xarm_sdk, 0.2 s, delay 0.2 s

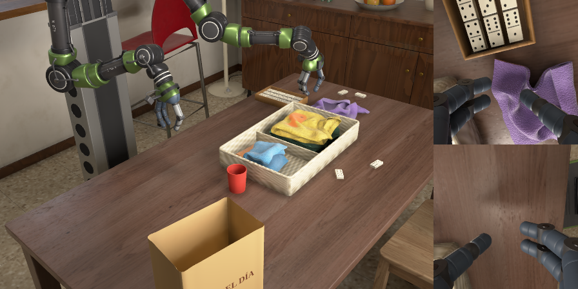R 415 -146 153, 0 0 -100, -99 13 0, 33, tips 0 -25 146, 12 25 146, -12 24 146. L 641 467 93, -1 -2 -100, 43 90 -2, 33, tips 0 25 146, 12 -25 146, -12 -25 147. Base. Camera 1334 -1145 864, -51 69 -51, 82 57 -4
right.set_servo_cartesian([414.6, -145.7, 152.9, 180.0, 0.0, -97.4])
right.set_gripper_position(220)
right.move_thumb(0.0, -25.4, 145.7)
right.move_index(11.5, 24.5, 146.4)
right.move_middle(-11.5, 24.2, 146.4)
left.set_servo_cartesian([640.7, 467.4, 92.7, -178.7, 0.1, 154.3])
left.set_gripper_position(221)
left.move_thumb(0.0, 25.2, 145.7)
left.move_index(11.5, -24.6, 146.5)
left.move_middle(-11.5, -24.7, 146.6)
base.move(0.0, 0.0, 0.0)

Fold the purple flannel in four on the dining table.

right.set_gripper_position(221)
right.move_thumb(0.0, -25.3, 145.4)
right.move_index(11.5, 24.2, 146.5)
right.move_middle(-11.5, 25.0, 146.6)
left.set_servo_cartesian([642.3, 467.5, 60.0, -178.7, 0.1, 154.3])
left.set_gripper_position(222)
left.move_thumb(0.0, 25.2, 145.6)
left.move_index(11.5, -24.3, 146.4)
left.move_middle(-11.5, -24.9, 146.5)
